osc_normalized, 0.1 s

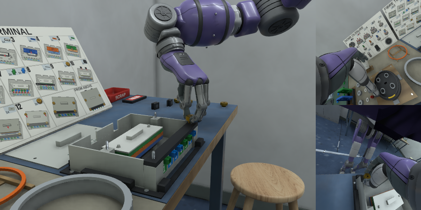R 336 -156 71, 0 0 -100, -83 55 0, 16, tips 16 31 124, 23 61 126, 7 62 126, -10 40 62. L 411 353 255, 0 0 -100, -100 0 0, 96, tips 15 12 123, 21 -106 124, 4 -106 125, -13 -107 122. Base. Camera 156 400 245, 41 -88 -25, -91 -42 -1

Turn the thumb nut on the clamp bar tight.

[0.000, 0.000, 0.000, 0.000, 0.000, -0.165, 0.98, -0.005, 0.010, -0.001, 0.000, 0.000, 0.000, 0.000, 0.000, 0.000, 0.000, 0.000, -0.011, 0.000, 0.000, 0.000, 0.000, 0.000, 0.000, -1.00, 0.000, 0.000, 0.000, 0.000, 0.000, 0.000, 0.000, 0.000, 0.000, 0.000, 0.000, 0.000, 0.000, 0.000, 0.000]
